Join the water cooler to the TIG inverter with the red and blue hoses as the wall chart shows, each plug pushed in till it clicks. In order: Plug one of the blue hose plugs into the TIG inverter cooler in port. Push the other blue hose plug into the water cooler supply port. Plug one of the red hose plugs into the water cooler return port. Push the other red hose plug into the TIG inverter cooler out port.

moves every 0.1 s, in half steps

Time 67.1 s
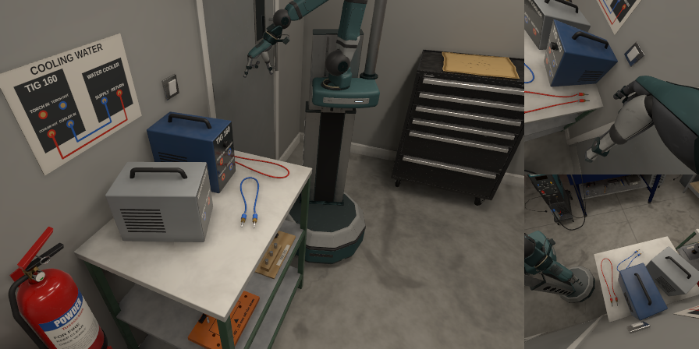C537 R492631611500600499404500471072t515488623i516605624m506544574e598548648

R501500498 B500500581
B500500583
B500500585
B500500586
B500500587
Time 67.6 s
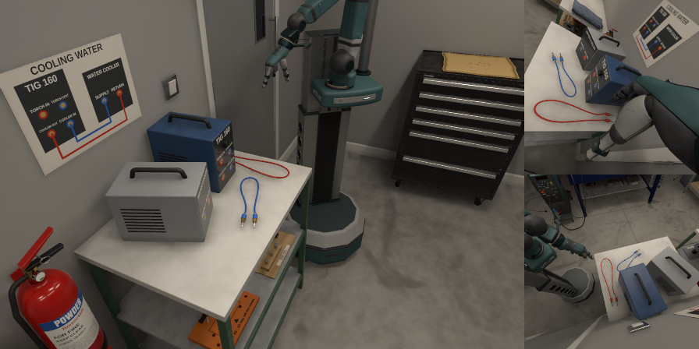C537 R512631585500600499418500442072t515488623i516605624m506544574e600548653

B500500587
B500500586
B500500585
B500500583
B500500582
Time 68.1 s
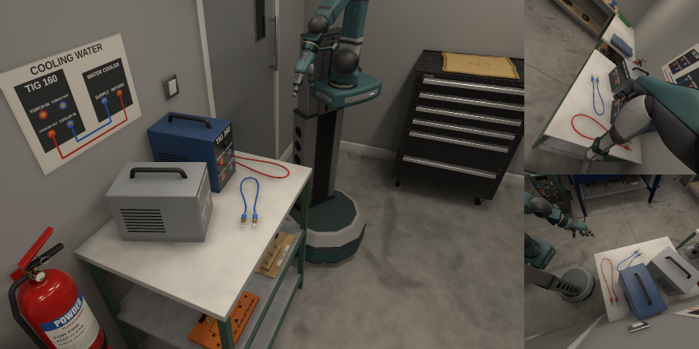C537 R538631566501600500440500420072t515488623i516605624m506544574e601548658

B500500580
B500500576
B500500572
B500500569
B500500565
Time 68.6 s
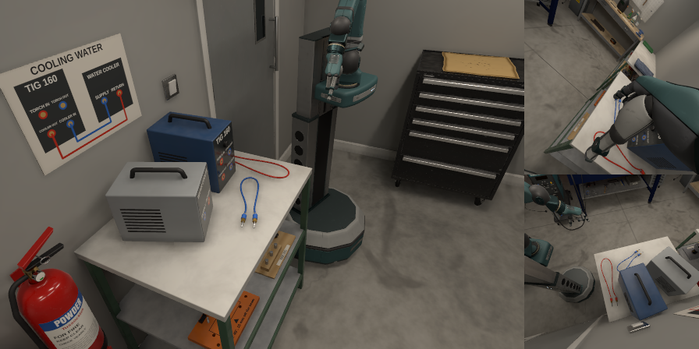C537 R565631557501600500464500407072t515488623i516605624m506544574e601548663

B500500561
B500500556
B500500550
R498500499 B500500544
B500500539
